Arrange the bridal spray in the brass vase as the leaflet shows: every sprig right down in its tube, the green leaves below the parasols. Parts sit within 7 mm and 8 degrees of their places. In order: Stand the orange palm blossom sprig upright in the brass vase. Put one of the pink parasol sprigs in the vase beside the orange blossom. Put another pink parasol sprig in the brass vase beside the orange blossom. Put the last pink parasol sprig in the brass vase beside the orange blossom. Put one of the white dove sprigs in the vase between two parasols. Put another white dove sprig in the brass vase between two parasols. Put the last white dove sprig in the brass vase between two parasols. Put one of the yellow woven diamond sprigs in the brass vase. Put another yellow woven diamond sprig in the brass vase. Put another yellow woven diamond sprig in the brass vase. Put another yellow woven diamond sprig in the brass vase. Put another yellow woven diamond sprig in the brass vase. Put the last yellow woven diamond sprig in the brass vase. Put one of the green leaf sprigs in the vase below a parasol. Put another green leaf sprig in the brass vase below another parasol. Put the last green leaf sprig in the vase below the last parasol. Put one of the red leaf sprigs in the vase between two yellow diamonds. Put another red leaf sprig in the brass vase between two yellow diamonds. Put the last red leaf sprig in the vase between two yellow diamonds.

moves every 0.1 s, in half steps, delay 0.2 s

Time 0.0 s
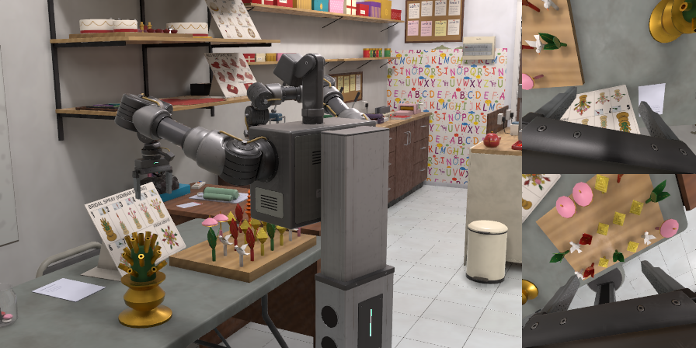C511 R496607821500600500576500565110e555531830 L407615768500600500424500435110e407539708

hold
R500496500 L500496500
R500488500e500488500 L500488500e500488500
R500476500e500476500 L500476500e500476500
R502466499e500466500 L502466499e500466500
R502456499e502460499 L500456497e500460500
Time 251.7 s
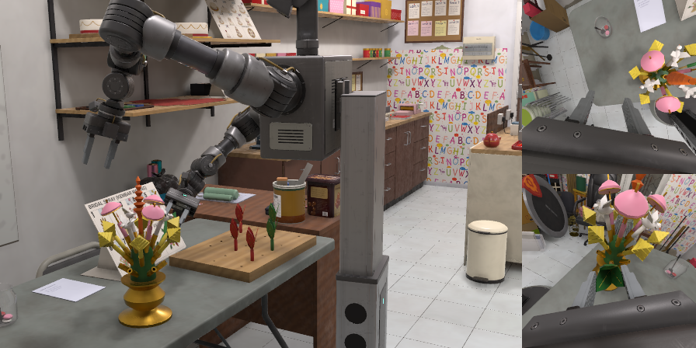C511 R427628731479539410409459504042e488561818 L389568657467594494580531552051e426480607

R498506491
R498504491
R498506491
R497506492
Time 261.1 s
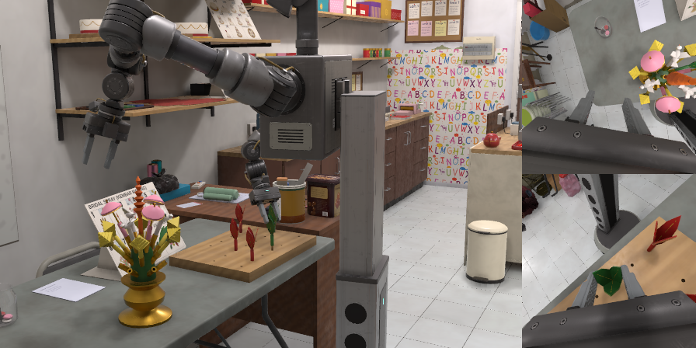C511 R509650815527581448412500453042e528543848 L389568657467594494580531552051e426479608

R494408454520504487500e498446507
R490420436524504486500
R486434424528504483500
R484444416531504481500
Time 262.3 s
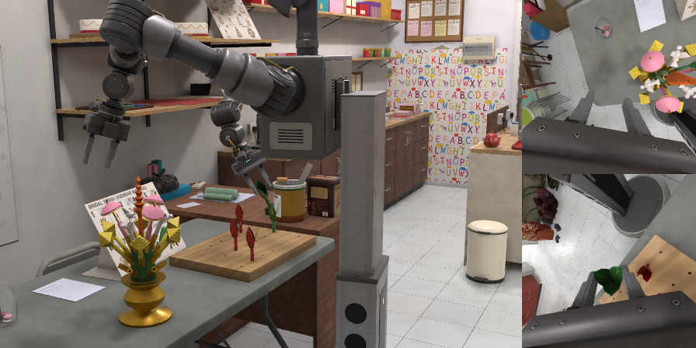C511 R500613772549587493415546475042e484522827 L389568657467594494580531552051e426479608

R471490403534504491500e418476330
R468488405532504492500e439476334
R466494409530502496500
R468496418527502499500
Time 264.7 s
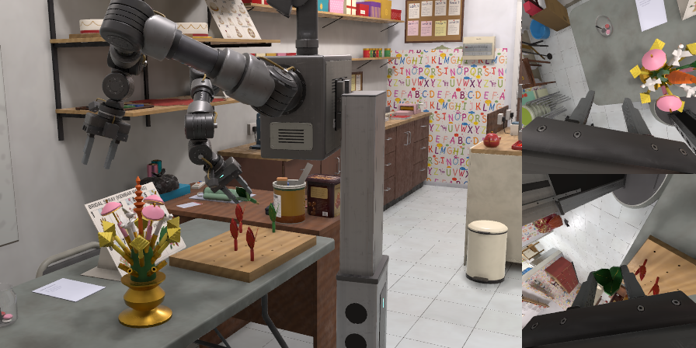C511 R485609730558575532420560505042e456515755 L390568655467594494579531553051e427479606

B500500544
R500500497 L502500496 B500500552
B500500558
B500500565
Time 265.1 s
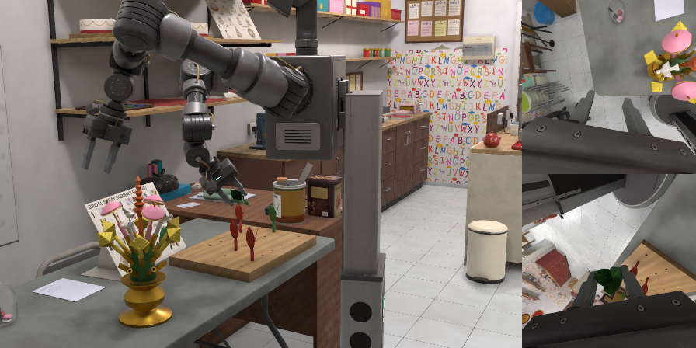C511 R481609722554575539420560496042e449515745 L395568636468594490572531562051e437479594

L502498499 B500500570
B500500574
L503500498 B500500576
B500500578
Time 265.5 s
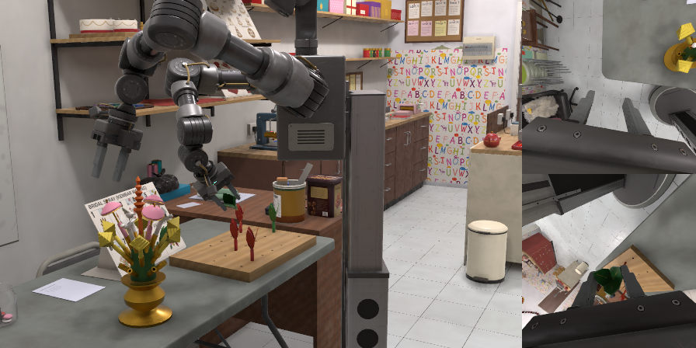C511 R476609709545575549422560480042e441515725 L410568607471594484558531575051e458480574

B500500580
B500500580
B500500578
B500500576
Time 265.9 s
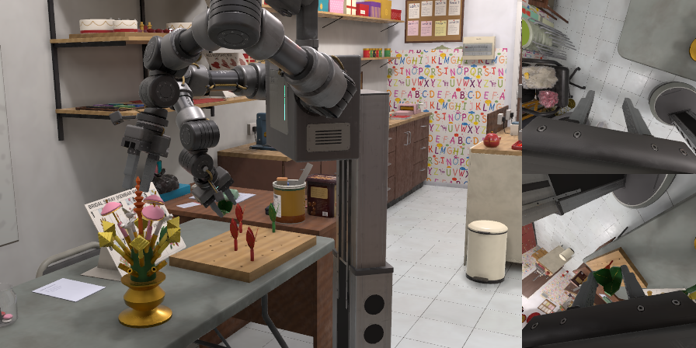C511 R474609691531575558430560461042e436515699 L435568576476594477538531587051e489480557

B500500573
B500500568
B500500563
B500500557
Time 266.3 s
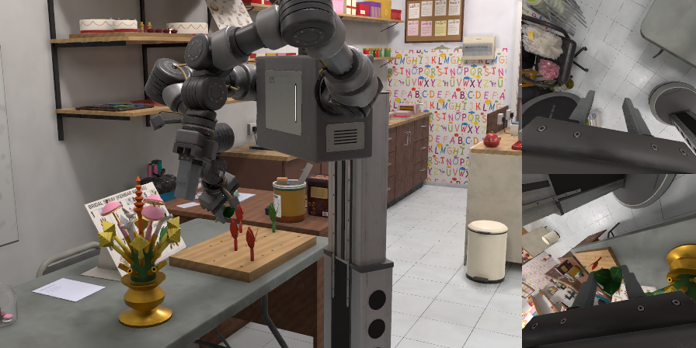C511 R476609675517575564440560446042e437515673 L464568554482594472517531594051e522480547

B500500548
L497498502 B500500542
B500500533
L497500502 B500500524
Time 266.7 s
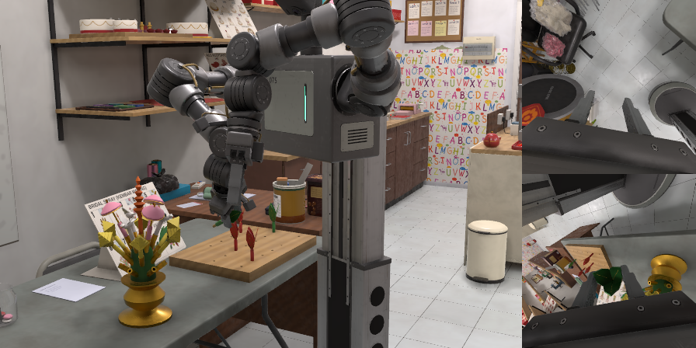C511 R480609664506575566450560437042e442515655 L489568543487594470501531595051e548480546

L497500502 B500500515
L495500504
hold
hold
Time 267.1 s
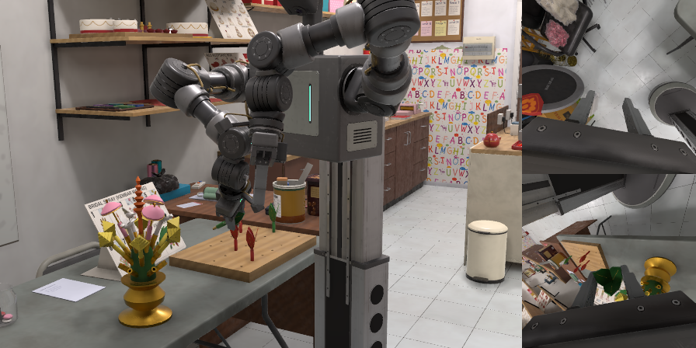C511 R482609660502575566454560434042e446515647 L498568539489594469495531595051e559480546

hold
hold
hold
R492504481500500503500
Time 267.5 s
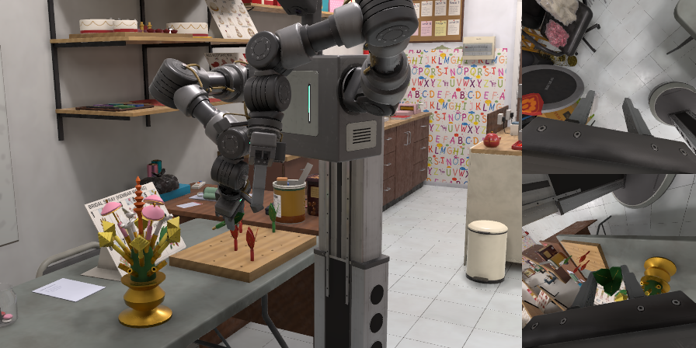C511 R482609660502575566454560434042e446515646 L497568540489594469495531595051e559480546

R480510462499500506500
R458516447495500507500
R439522439489500506500
R420528444482498504500
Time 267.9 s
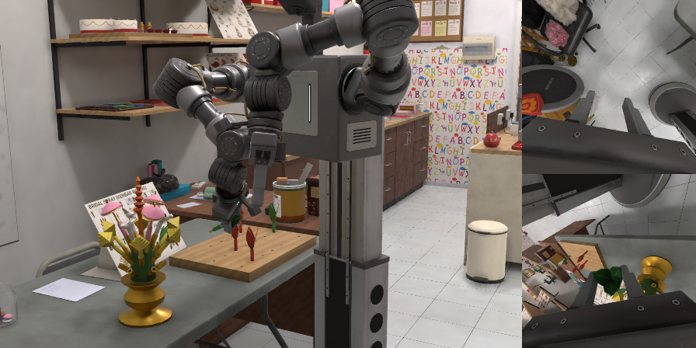C511 R479610655501575566453558434042e448515645 L497568540489594469495531595051e559480546

R407532457477498503500
R402534476476500501500
R403538493477500500500e424514543
R417542515484500500500
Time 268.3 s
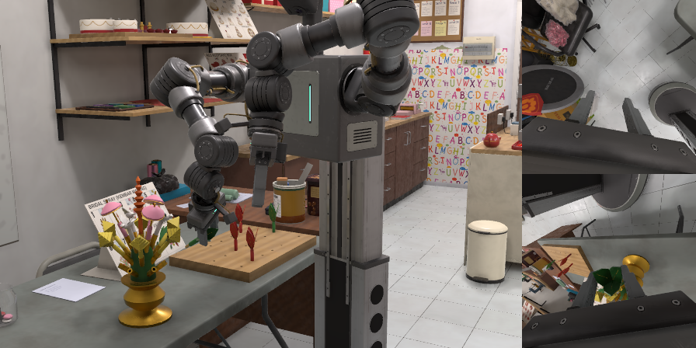C511 R462616644498583556452548427042e446515646 L498569539489594469495531595051e559480546

R435542531491500502500
R456538535
R471530531
R482522525e475526520
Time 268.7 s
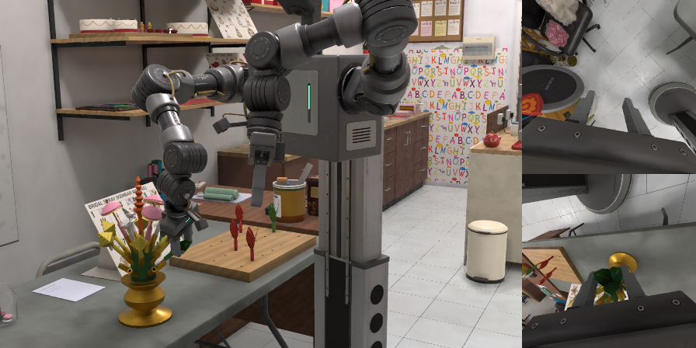C511 R446625648498588548451541423042e433519655 L497568540489594469495531595051e559479546

R485514520e477524519
R492508512
hold
hold
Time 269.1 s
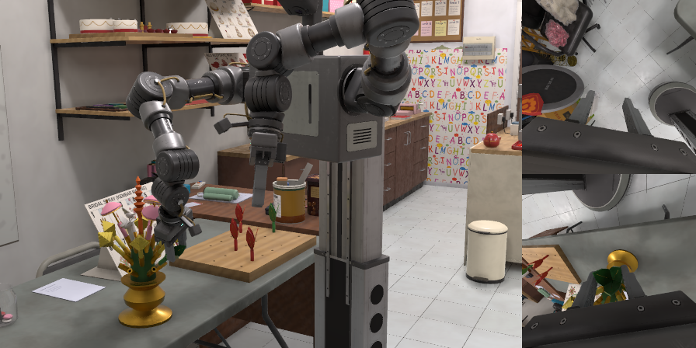C511 R442629653498588548451541423042e427523659 L498568540489594469495531595051e559480546

hold
hold
hold
hold
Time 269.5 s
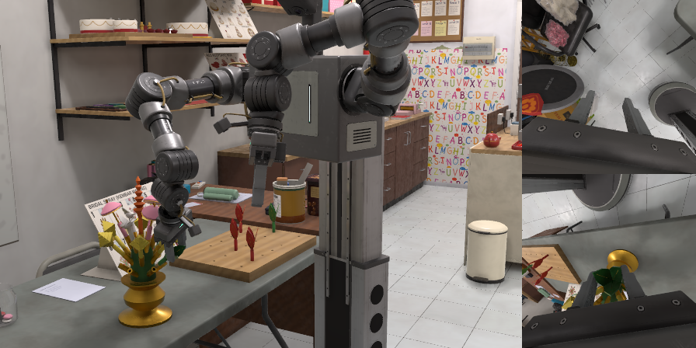C511 R442629653498588548451541423042e427524660 L498568540489594469495531595051e559480546

R497500500
hold
hold
hold
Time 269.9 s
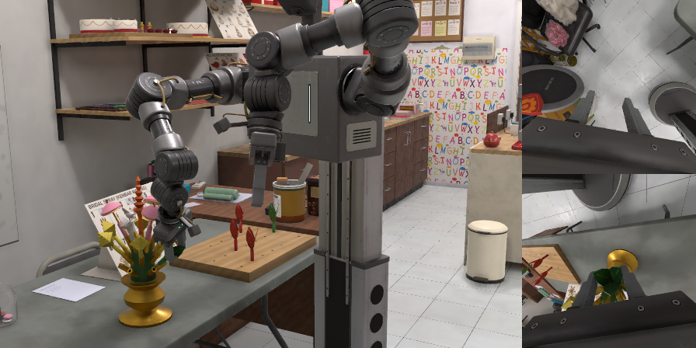C511 R441629653498588548451541423042e427524659 L497568540489594469495531595051e559480546

R500502503
R499504506500502497500
R499506508
R496506508
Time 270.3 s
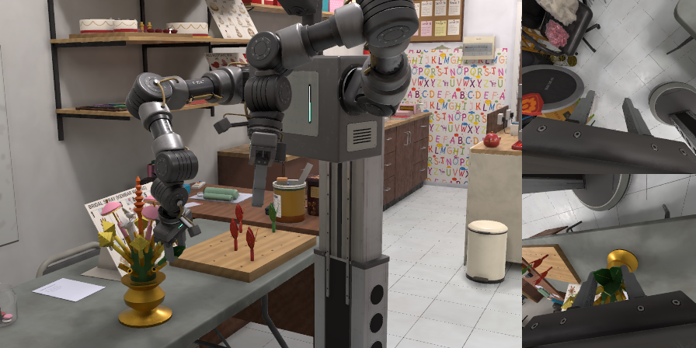C511 R441630653498588548451541423042e427524660 L498568540489594469495531595051e559480546

R495506509
R493506508
R493506508
R495506507
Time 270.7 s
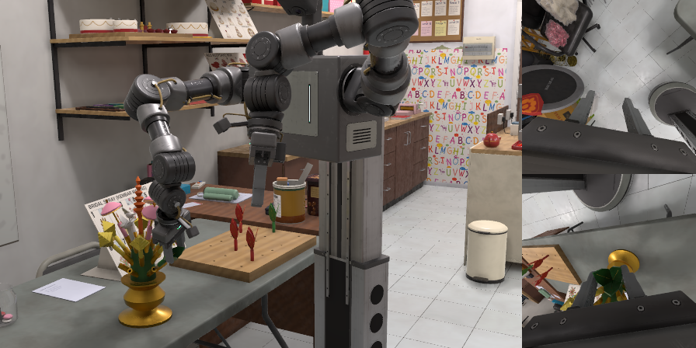C511 R440631655499588548451541423042e425525661 L497568540489594469495531595051e559480546

R496506508
R495506509
R493506508
R493506508
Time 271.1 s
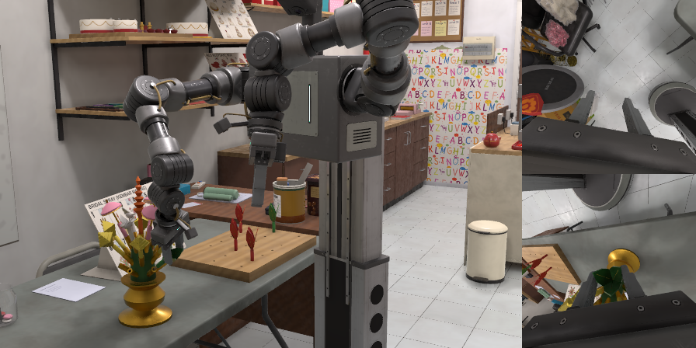C511 R439632656499588548451541423042e424526662 L497568540489594469495531595051e559480546

R495506507
R495506507
R495506507
R493506508
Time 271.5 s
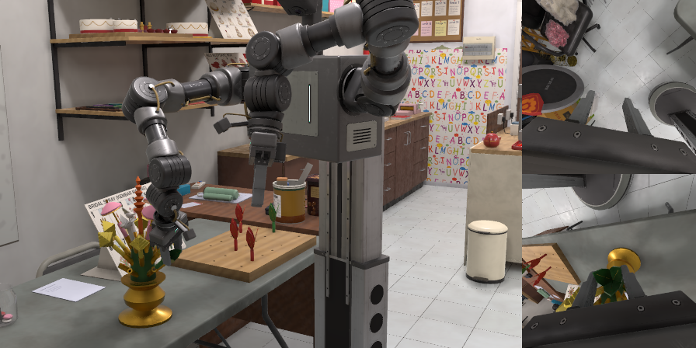C511 R438634658499588548451541423042e423527663 L497568540489594469495531595051e559480546

R493506508
R495506507
R495506507
R493506508
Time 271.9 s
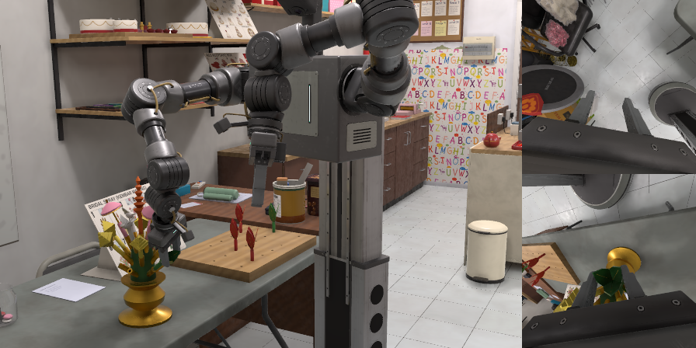C511 R437635659499588548451541423042e422528664 L497568540489594469495531595051e559480546

R493506508
R495506509
R496506508e493510508
Re495510507
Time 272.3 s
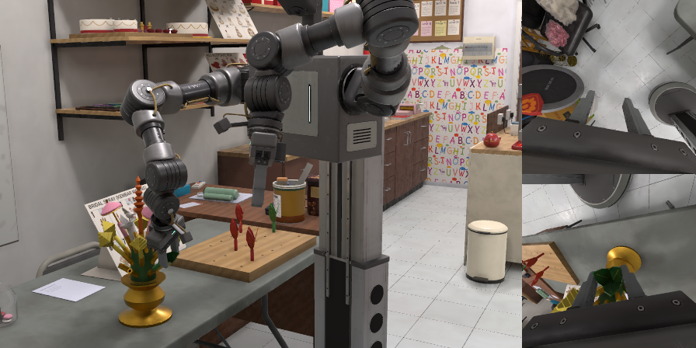C511 R436636661499588548451541423042e422529665 L497568540489594469495531595051e559480546

hold
hold
hold
R498500501
hold
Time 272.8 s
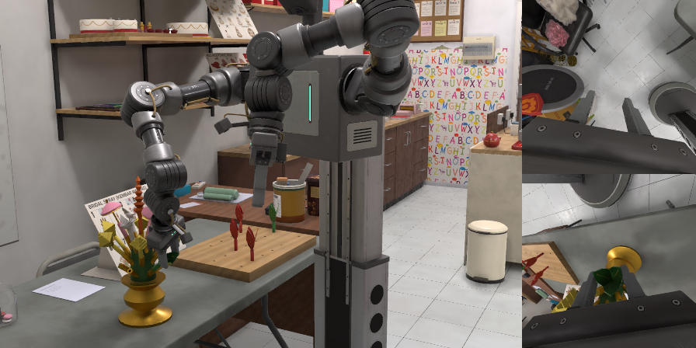C511 R436636661499588548451541423042e421530666 L498568539489594469495531595051e559480546

hold
hold
R500500500
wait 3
R500500500500500500515
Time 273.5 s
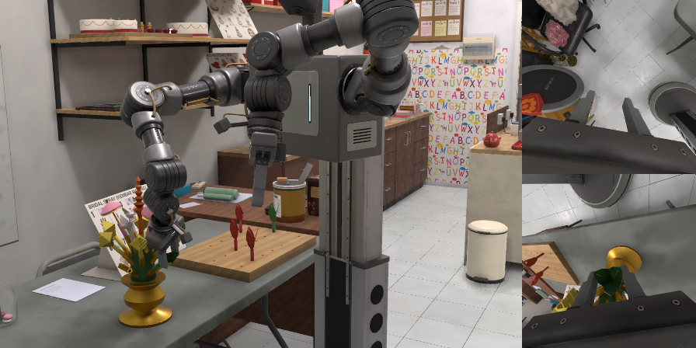C511 R436636661499588548451541423042e421530666 L497568540489594469495531595051e559480546

hold
hold
hold
hold
hold
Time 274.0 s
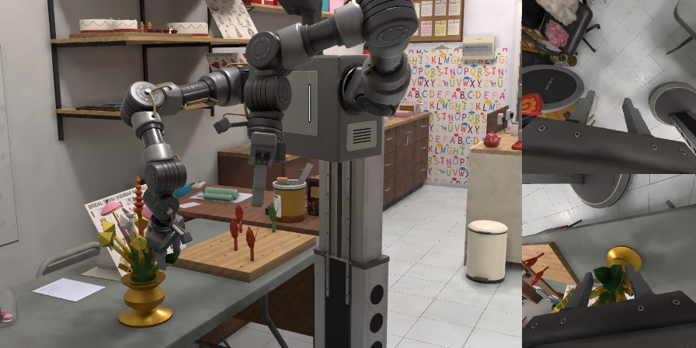C511 R436636661499588548451542423057e421530666 L497568540489594469495531595051e559480546

R502498499
R507492492
R515484483
R523472471
R533464461
R541454452498502501500
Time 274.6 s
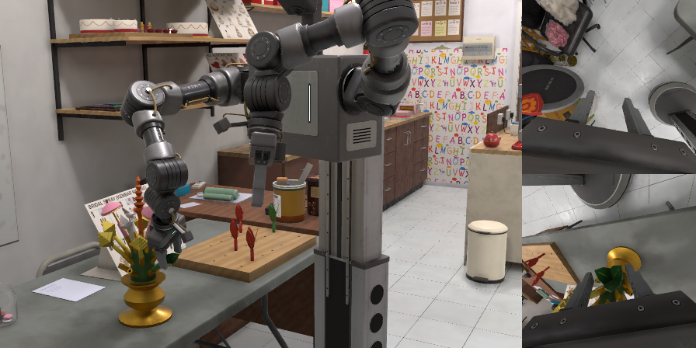C511 R437635659499588548451541423057e422529665 L497568540489594469495531595051e559480546

R540442450498506504500
R531430465495516507500e510446490
R516420485492526509504e498422507
R497420512492530512500e474420531
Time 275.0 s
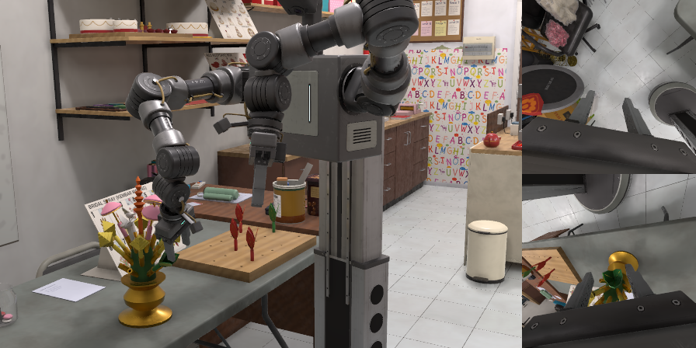C511 R444625650499588547449540424057e427523659 L498568540489594469495531595051e559480546

R482426535493532511507e454436552
R472432548490532510500e444442570
R470440555490532510500
R469442558489532512500
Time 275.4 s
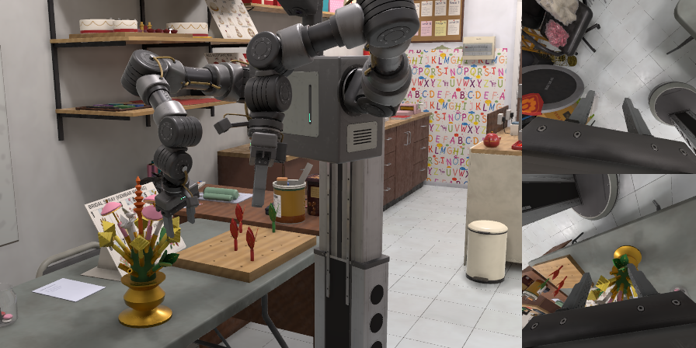C511 R445609650501591542432531434064e422508665 L498568539489594469495531595051e559480546

R470442555486530511500
R476450550486526511500
R481456543486522508500
R486466534489518506500
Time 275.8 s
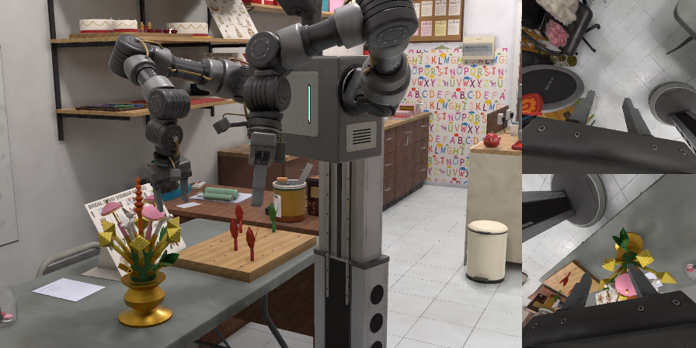C511 R439596662501595533416519449064e411497683 L497568540489594469495531595051e559480547

R490474523491512505500
R494486512497506502500
hold
hold
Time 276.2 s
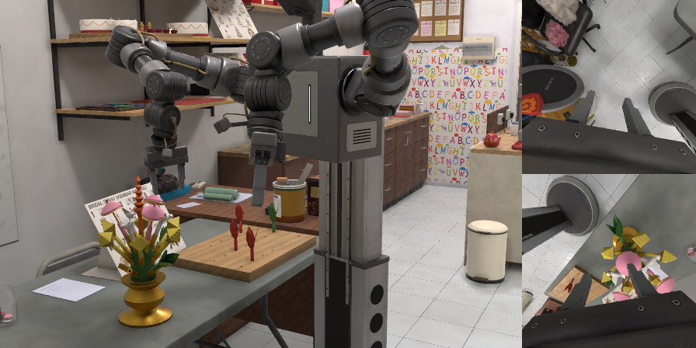C511 R435588669500597524409510460064e406491697 L497568540489594469495531595051e559480547

hold
hold
B500500498
B500500492
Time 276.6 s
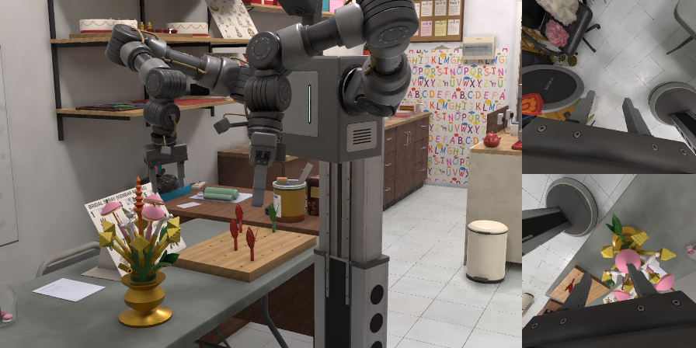C511 R435588670500597524409510460064e406490698 L498568540489594469495531595051e559480547

B500500484
B500500476
L497500502 B500500468
B500500461
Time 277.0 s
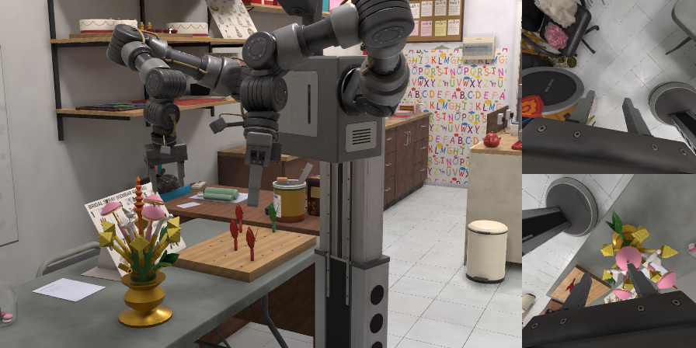C511 R435588672500597524408510463064e406490701 L494568541488594469497531595051e555480546

L497498502 B500500455
R500500503 B500500448
B500500442
L500500503 B500500436
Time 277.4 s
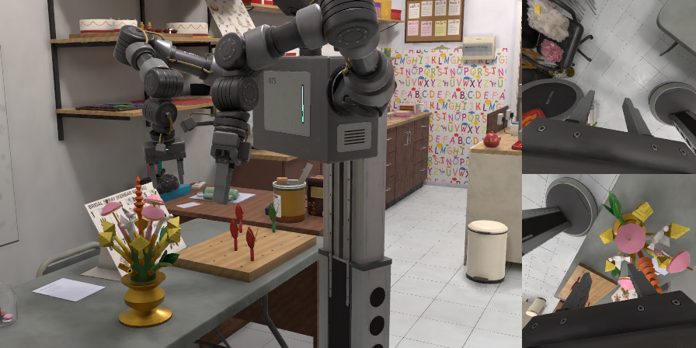C511 R433588685503597524404510474064e408490717 L476568548484594471508531595051e538480546

R500500503 B500500431
B500500427
L500498503 B500500424
B500500422
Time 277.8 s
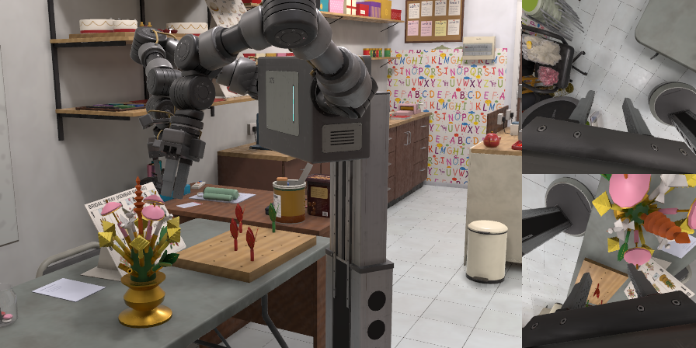C511 R434588707508597523401510492064e416490743 L450569564479594474526531591051e510480550

B500500419
B500500419
R501500502 B500500417
B500500419
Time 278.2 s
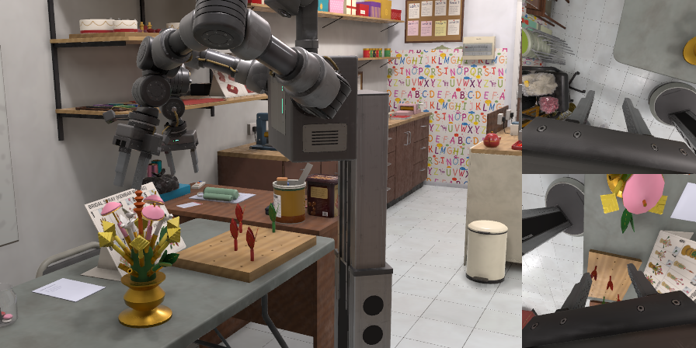C511 R441588733513597520402510516064e431490772 L422568590474594480547531583051e478480563

B500500420
B500500421
B500500424
B500500428
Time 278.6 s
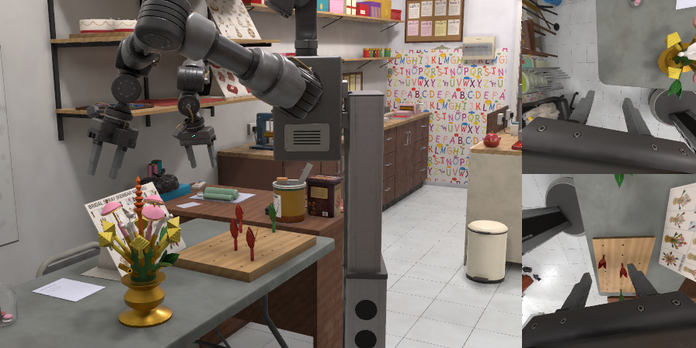C511 R454588758518597516409510540064e455490798 L401568624470594487566531568051e447480584

B500500433
B500500436
B500500443
R500498497 B500500448
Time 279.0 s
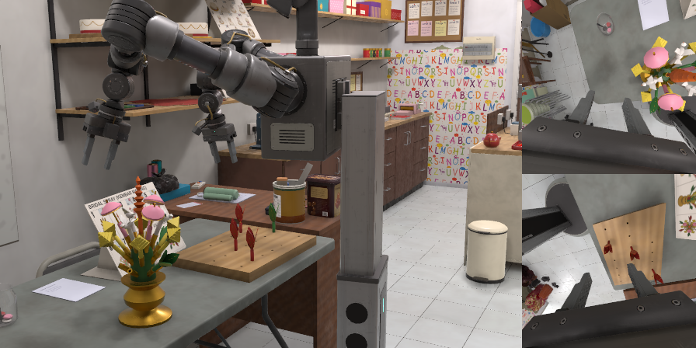C511 R472588777521597512420510560064e481490816 L389568658467594494580531551051e426480608

B500500455
L500500497 B500500462
B500500469
R499500498 L499500496 B500500477
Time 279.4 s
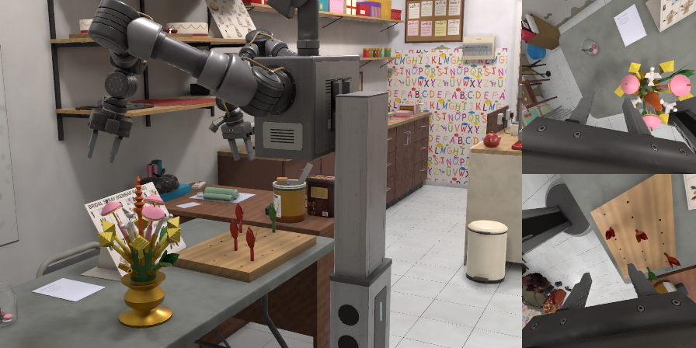C511 R486588787523597508431510572064e502490824 L386568684467594499587531538051e414480629

B500500484
R498500497 L499500496 B500500492
hold
hold
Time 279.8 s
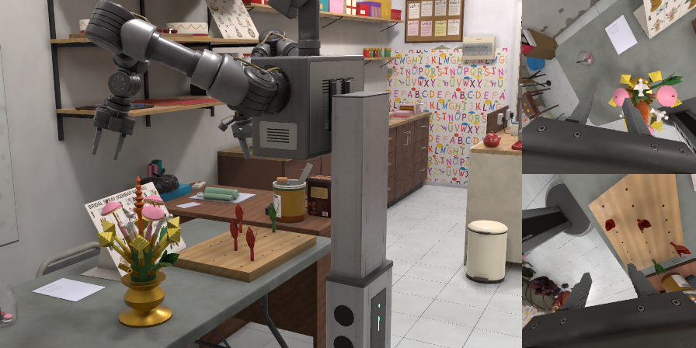C511 R494588792523597507437510577064e512490827 L386568696467594502590531531051e409480638

hold
hold
hold
R501510524501506507500e519494511
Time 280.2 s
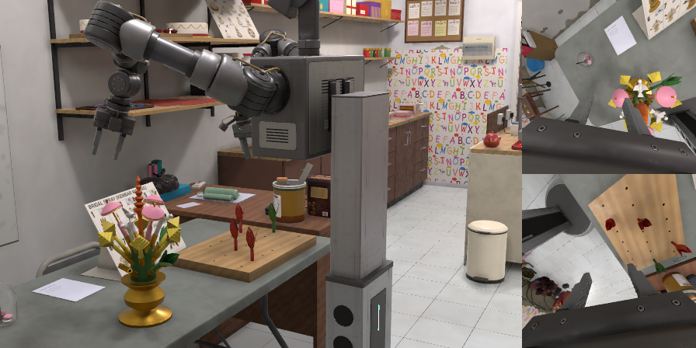C511 R494588791523597507437510577064e512490827 L385568696467594502590531531051e409480639

R503522549503512513500
R507534576502518519500
R512542595501524524500
R516546607501526527500
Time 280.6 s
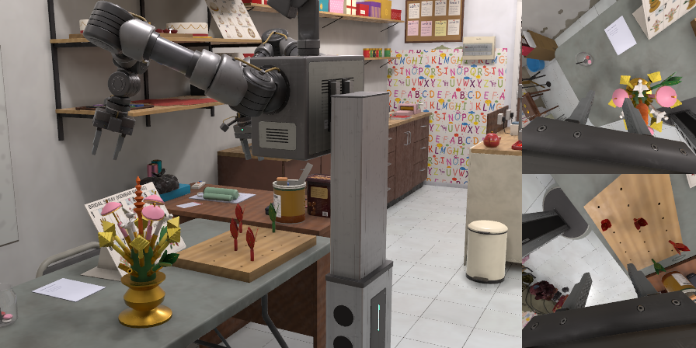C511 R494590796519598507440506580064e516490830 L385568696467594502590531531051e409480639

R518546609500526528500
R517544604500524528500
R518546603498524530500
R517546599498522530500e639574533
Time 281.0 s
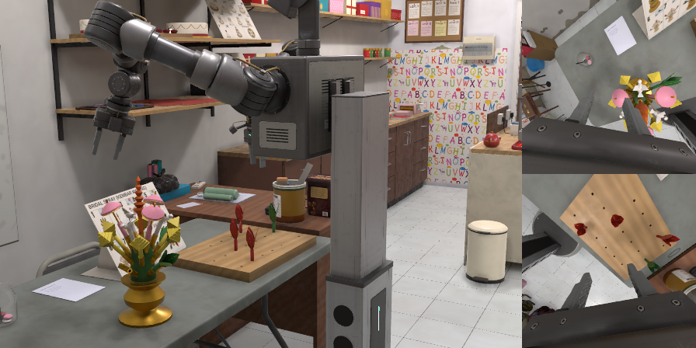C511 R497599817502600505455497589064e538500844 L386568696467594502590531531051e409480639

R520548602496522531500
R521548601496522531500
R521550601495522532500
R520552599492520532500
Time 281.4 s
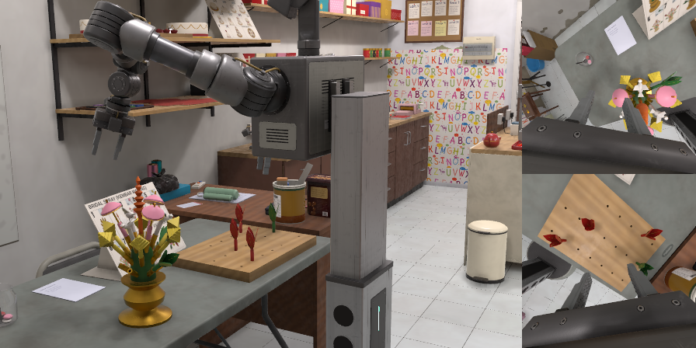C511 R501609838482598504472491595064e566514850 L386568696467594502590531531051e409480639

R518554596492520532500
R514558591491518533500
R513564587489518532500
R512564572490514529500e502538496
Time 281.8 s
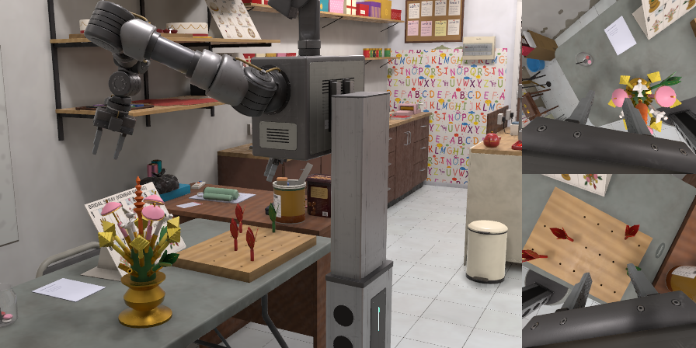C511 R505621859462592504489492599064e584524849 L386568696467594502590531531051e409480639

R508562555492512525500
R503554533494508518500
R500544516496506511500
R497524502
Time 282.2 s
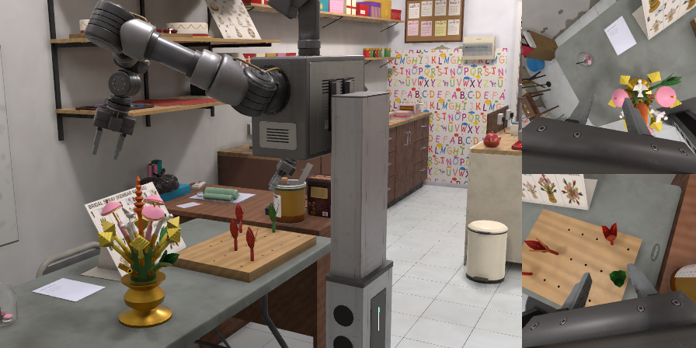C511 R508634875445584502501498600064e585532848 L386568696467594502590531531051e409480639

hold
hold
hold
hold
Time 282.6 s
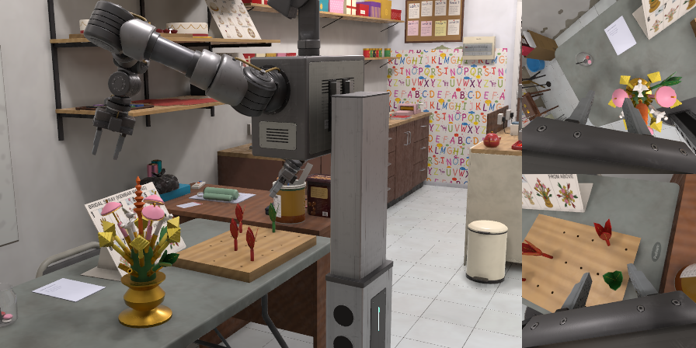C511 R508640877441581502503500600064e583537848 L386568696467594502590531531051e409480639

R498528504
R497554505498500501500
R495564504
R498560501
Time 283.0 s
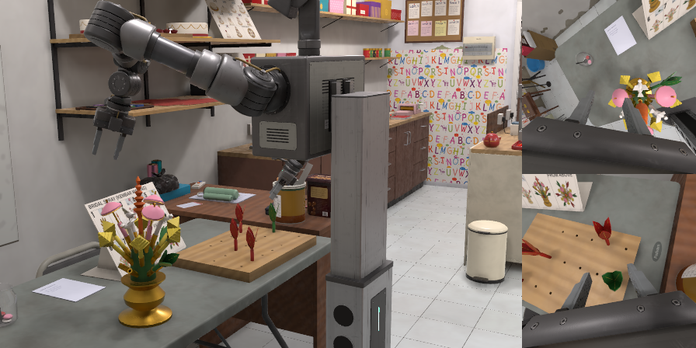C511 R508644877441581502503500600064e582539847 L386568696467594502590531531051e409480639

R502550499
R502532499
R500516500
hold
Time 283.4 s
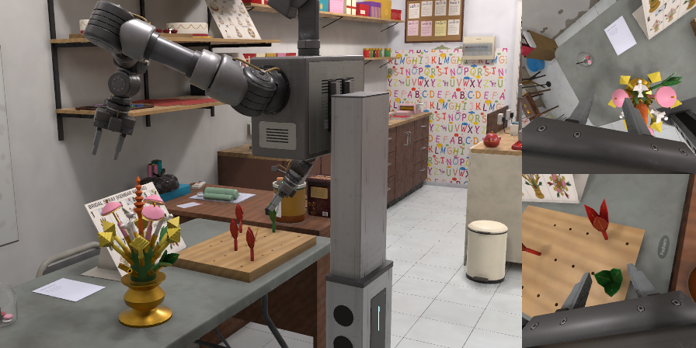C511 R508656878441581501503501600064e576549846 L386568696467594502590531531051e409480639

hold
R502500499500500500460
R502500499500500500460
R502500499500500500460
hold
